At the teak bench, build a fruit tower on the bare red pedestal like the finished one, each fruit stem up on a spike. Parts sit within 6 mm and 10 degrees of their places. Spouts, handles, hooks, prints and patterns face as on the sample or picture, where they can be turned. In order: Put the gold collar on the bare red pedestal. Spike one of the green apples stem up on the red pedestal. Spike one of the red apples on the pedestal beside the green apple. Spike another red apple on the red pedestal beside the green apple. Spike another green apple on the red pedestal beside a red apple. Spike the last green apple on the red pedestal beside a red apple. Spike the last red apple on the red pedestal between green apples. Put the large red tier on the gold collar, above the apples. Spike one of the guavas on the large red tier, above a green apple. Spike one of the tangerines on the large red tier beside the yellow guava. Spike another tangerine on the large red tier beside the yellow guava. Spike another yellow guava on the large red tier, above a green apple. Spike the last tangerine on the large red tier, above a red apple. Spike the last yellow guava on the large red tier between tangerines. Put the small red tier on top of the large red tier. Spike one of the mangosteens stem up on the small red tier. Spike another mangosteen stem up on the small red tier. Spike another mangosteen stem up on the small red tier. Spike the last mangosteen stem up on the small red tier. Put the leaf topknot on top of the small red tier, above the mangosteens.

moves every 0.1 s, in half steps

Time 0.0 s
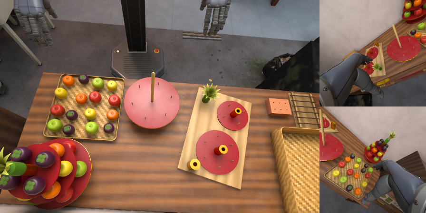C568 R418616364500600500505500400096t515488623i521606624m504606625r487607622l472604602e367610431 L547614380500600500495500600096t515512623i521394624m504394625r487393622l472396602e589608454

R500498503 L500498503
B503501499
B511504497
B521509493
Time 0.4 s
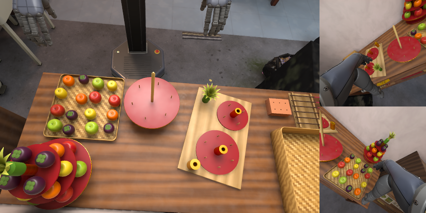C568 R418615363500600500504500400096t515488623i521606624m504606625r487607622l472604602e368610430 L547614378500600500496500600096t515512623i521394624m504394625r487393622l472396602e589608452

B531513490
L504506493 B539516487
R504502496 B546518485
B549520484
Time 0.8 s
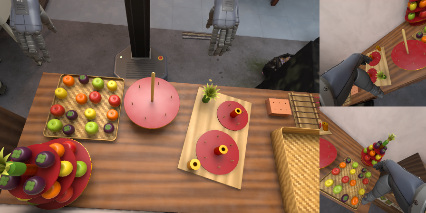C568 R421616346500600500500500400096t515488623i521606624m504606625r487607622l472604602e373610417 L551615355500600500500500600096t515512623i521394624m504394625r487393622l472396602e594608431

B550520484
B548519485
B544518486
B539516487
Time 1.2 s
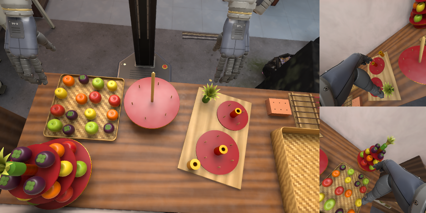C568 R423616328500600500495500400096t515488623i521606624m504606625r487607622l472604602e378610401 L553615331500600501505499600096t515512623i521394624m504394625r487393622l472396602e600608405

B531512489
B522509493
B511505496
hold
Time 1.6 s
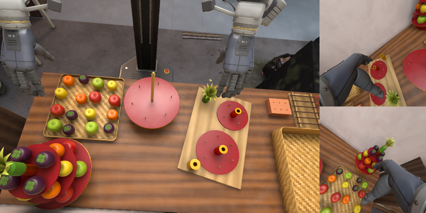C568 R423616320500600500493500400096t515488623i521606624m504606625r487607622l472604602e380610393 L553615321500600501507499600096t515512623i521394624m504394625r487393622l472396602e603608392

hold
hold
hold
hold
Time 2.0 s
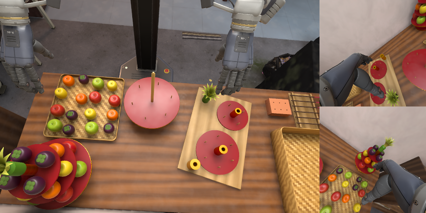C568 R423615322500600500493500400096t515488623i521606624m504606625r487607622l472604602e380610394 L553614323500600500507500600096t515512623i521394624m504394625r487393622l472396602e602608392

hold
hold
hold
hold
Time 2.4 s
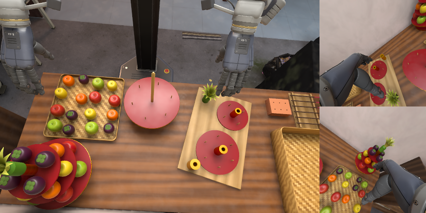C568 R423616321500600500493500400096t515488623i521606624m504606625r487607622l472604602e380610393 L553614322500600500507500600096t515512623i521394624m504394625r487393622l472396602e602608392

hold
hold
Li501500500r500508501l500501501
Li502500500m501500500r500538496l502520507
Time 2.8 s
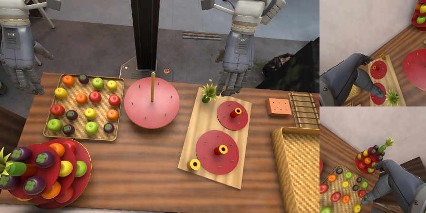C568 R423616321500600500493500400096t515488623i521606624m504606625r487607622l472604602e380610393 L553614322500600500507500600096t515512623i521394624m504394625r488395622l472396602e602608392

Li502500500m502500500r502563471l505552498
Lr502554450l507563471
Lr502527451l505542452
Li501500500r501505472
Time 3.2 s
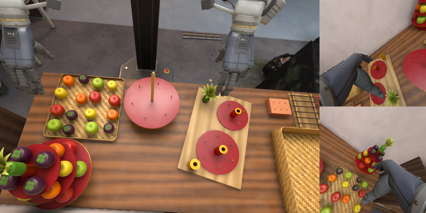C568 R423615321500600500493500400096t515488623i521606624m504606625r487607622l472604602e380610393 L553614322500600500507500600096t515512623i523394624m506394625r489460572l479463570e602608392

Ll501500484
Ll501500498
Lr500500499l501500498
Ri501500500r500492501l500499501
Ri502500500m501500500r500462496l502480507
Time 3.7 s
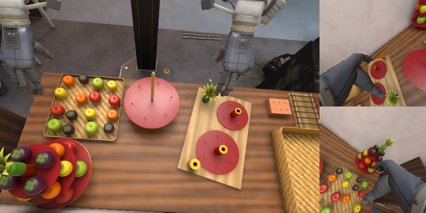C568 R423615321500600500493500400096t515488623i522605624m504606625r487602622l472603603e380610393 L553614322500600500507500600096t515512623i524395624m506394625r490460566l479461561e602608392

Rm502500500r502437471l505448498
Ri502500500m502500500r502446450l507437471 Ll500499499
Rr502473451l505458452
Rr501495472 Ll500500499
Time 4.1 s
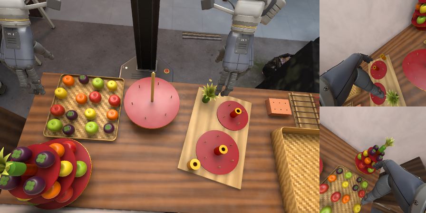C568 R423615321500600500493500400096t515488623i524605624m506606625r489540572l479537570e380610393 L553614322500600500507500600096t515512623i524395624m506394625r490460566l479461560e602608392

Rl500500482
hold
R501502501t500505501i500492501m500495500r500500499l501500498 L500502497499498501500t500492501i500511501m500508500
R504510496 L498508487499496504500t500488501i500513501m500512500
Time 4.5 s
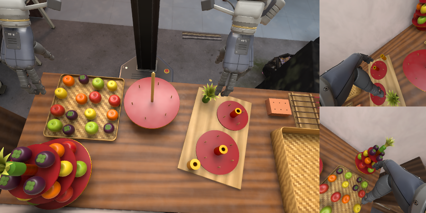C568 R423616321500600500493500400096t515490624i524600625m506604625r490540567l479538560e380610393 L553615321499600500506500600093t515508624i524401625m506398625r490460566l479461559e602608392

R508528488500504500500m500495500 L497524470499492510500t500492501i500507500m500512500
R513552480500508500500t500505500i500498500m500495500 L498544449495486517500t500495500i500503500m500505500
R520574472500510500500t500504501m500499500 L498560434493482523500t500496500i500502500
R523584469500510500500t500513502i500494501m500495500r500501498l500501498 L498568428493480526500t500488501i499507501m500504500r500500498l500499499
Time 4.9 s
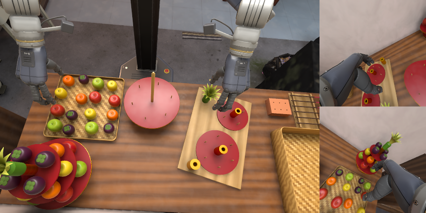C568 R427629315500600501487501401087t515496625i524597625m506599625r490540566l479539560e383615392 L552625309485599496495503600078t515499624i524408625m506406625r490460566l479461559e599616390

R523588469500510500500t500501500i499500500m500498500r500500499l500501500e521536495 L497570427493478526500t500496500i500502500m500503500r500500499l500499500e474548496
R521588468497510500500i500501500e522534496 L498570428491478524500t500501500i500499500m500501500l500500501
R521588468497510500500r500500501e527536495 L497568429491478524500r500500501
R521590471500510500500e531536493 L495570428493478526500
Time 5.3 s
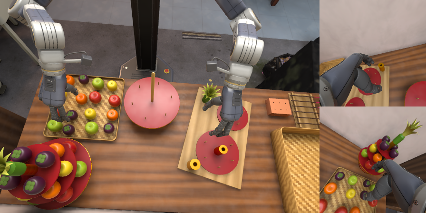C568 R431649308500600500480500402085t515497624i524596626m506597625r490540566l479540560e388624391 L550641292468594488478505597075t515498625i524408626m506408625r490460566l478461560e593627389

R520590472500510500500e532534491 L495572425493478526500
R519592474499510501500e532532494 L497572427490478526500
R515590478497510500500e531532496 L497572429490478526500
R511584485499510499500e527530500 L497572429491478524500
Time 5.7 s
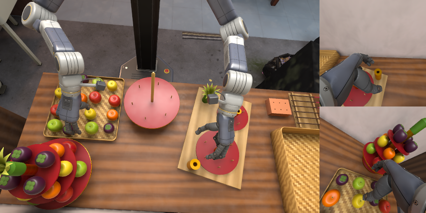C568 R435670302500600500472500404085t515497624i524596626m506597625r490540566l479540560e395631390 L548657275453585477462503592075t515498625i524408626m506408625r490460566l478461560e584634386

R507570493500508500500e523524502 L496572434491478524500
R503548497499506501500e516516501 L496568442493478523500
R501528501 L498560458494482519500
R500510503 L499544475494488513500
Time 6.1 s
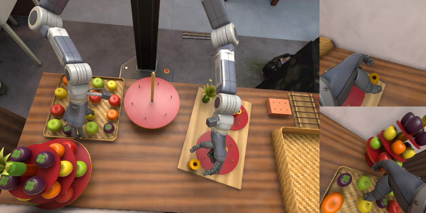C568 R436679301499600500469500405085t515497624i524596626m506597625r490540566l479540560e398635391 L547672263444576467449500586075t515498625i524408626m506408625r490460566l478461560e575637382

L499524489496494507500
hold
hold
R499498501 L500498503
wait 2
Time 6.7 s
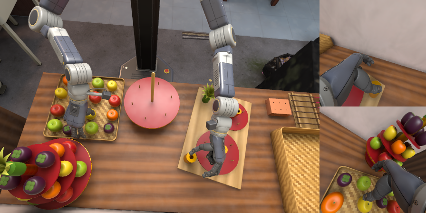C568 R436679301499600500469500405085t515497624i524596626m506597625r490540566l479540560e398635391 L547674262443574465448500585075t515498625i524408626m506408625r490460566l478461560e573638381

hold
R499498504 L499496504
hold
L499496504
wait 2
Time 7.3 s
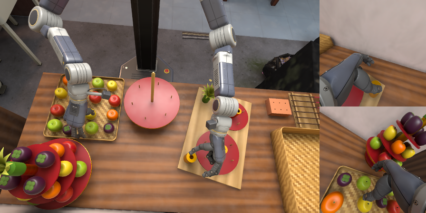C568 R436679301499600500469500405085t515497624i524596626m506597625r490540566l479540560e398635391 L547673262443574465448500585075t515498625i524408626m506408625r490460566l478461560e573638382

L496494507500502500500
L492490515500504500500
L487492526500508500500
L483496533500512500500
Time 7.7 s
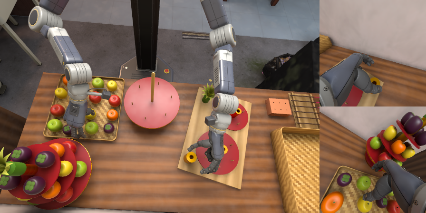C568 R436679301499600500469500405085t515497624i524596626m506597625r490540566l479540560e398635391 L545672266441574468452500588075t515498625i524408626m506408625r490460566l478461560e574639384

L487502526500510500500
L491508516
L496504507
hold
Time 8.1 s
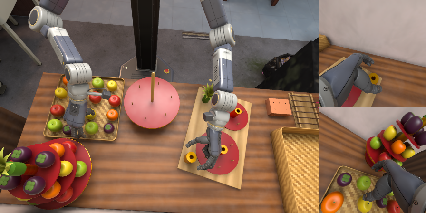C568 R436679301499600500469500405085t515497624i524596626m506597625r490540566l479540560e398635391 L544673269440574470455500589075t515498625i524408626m506408625r490460566l478461560e575641386

hold
L500526503t500492500i500508500m500508500
L500554503500502500500t500489500i500511500m500512500
L499556504t500489500i500511500m500512500
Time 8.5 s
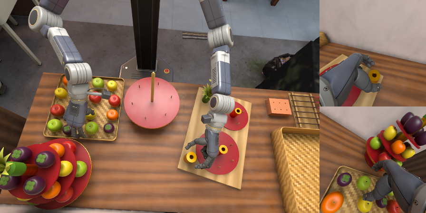C568 R436679301499600500469500405085t515497624i524596626m506597625r490540566l479540560e398635391 L544681269440574471455499589059t515490625i524416626m506417625r490460566l478461560e574643386

L500542503t500490500i500511500m500512500
L500524503t500490500i500512500m500512500
L499508501t500491500i500512500m501512500
L497500503t500490500i500512500m501511500
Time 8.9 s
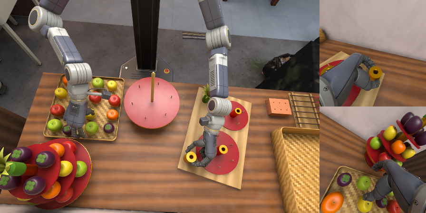C568 R436679301499600500469500405085t515497624i524596626m506597625r490540566l479540560e398635391 L544686269440574470455500589036t515481625i524430626m506429626r490460566l478461560e572644386

Lt500502500i500506500m500500499
Lt500497499i500502499m500502499l500500499
L500494503t500488497i499503498m499505497r500499498l501500498
L500472503t501481496i499506498m500508498r500500497l501500497e511490497
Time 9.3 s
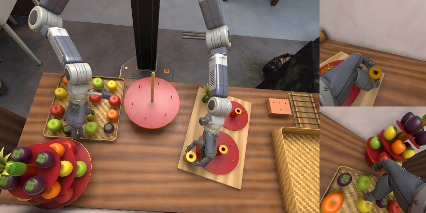C568 R436679301499600500469500405085t515497624i524596626m506597625r490540566l479540560e398635391 L544685269440574471455499589035t515481624i524431625m506430625r490460565l479461559e572644386

L497442503t501481496i499508498m500509497r500500497e518486498
L492414509t502482496i499509498m500510497r500500497l501500497e520486499
L482398516i499510498r500500497e518484501
L472398528r500500497l501500498e516486501
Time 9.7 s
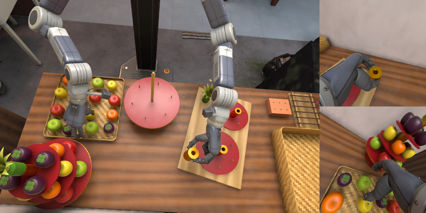C568 R436679301499600500469500405085t515497624i524596626m506597625r490540566l479540560e398635391 L541666271440574470455500589033t515480624i524432626m507431625r490460561l479461556e576641387

L459406536r500500497l500500498e513490501
L454412542501500499500
L451412545r500499497l500500498
L450414549
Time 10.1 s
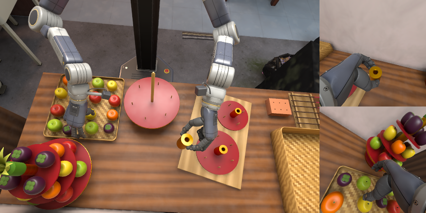C568 R436679301499600500469500405085t515497624i524596626m506597625r490540566l479540560e398635391 L533649279441575470455500589033t515480624i525432626m507432625r490460559l479461554e579640387

L449418553
L450422557r500499498l500499499e505482486
L450422560501502499500e506476481
L453426566e502474480
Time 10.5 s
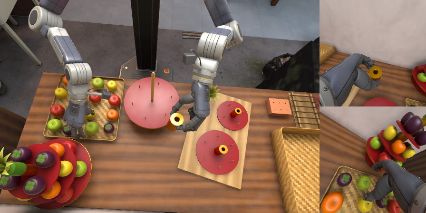C568 R436679301499600500469500405085t515497624i524596626m506597625r490540566l479540560e398635391 L521630293442576470455500589033t515480624i525432626m507432625r490459557l479460552e580636385

L454426569i498509497r499499499l500499499e499474477
L455430573e497472476
R500498503 L457432577501502499500e496468472
L460434580e493464469
